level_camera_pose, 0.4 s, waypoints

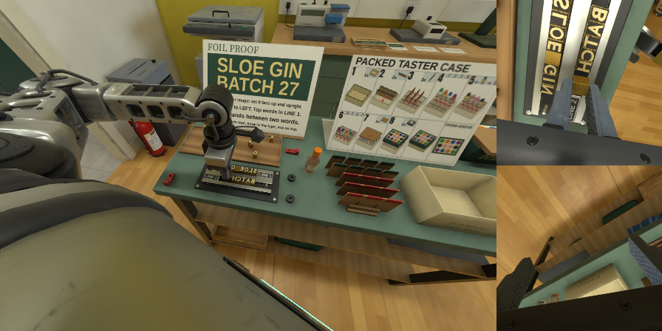R 418 197 -43, 0 100 0, -85 0 52, 110. L -63 386 281, 0 100 0, -17 0 -98, 18. Base. Head 31 52. Camera 453, 0 79 62, 100 0 0
R604549239500600500415500552110 L484596320500600500483500402018 B500500500 E500500

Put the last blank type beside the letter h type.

L485597320500600500481500402015
